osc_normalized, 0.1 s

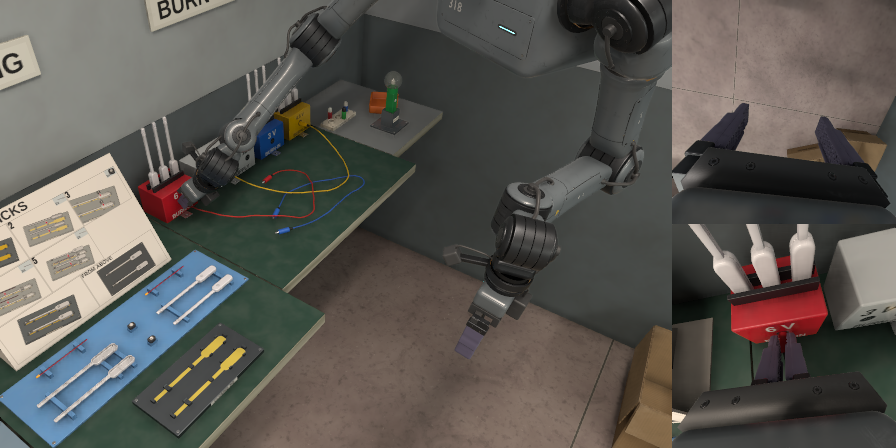R 543 -455 852, 30 -59 -75, -89 -45 0, 11. L 261 298 987, 9 -13 -99, -89 -46 -2, 94. Base. Camera 778 722 1719, -38 -67 -63, -88 48 2

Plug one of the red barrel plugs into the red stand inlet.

[0.000, 0.000, 0.000, 0.000, 0.000, 0.000, 0.32, 0.000, 0.000, 0.000, 0.000, 0.000, 0.000, -1.00, 0.000, 0.000, 0.000]
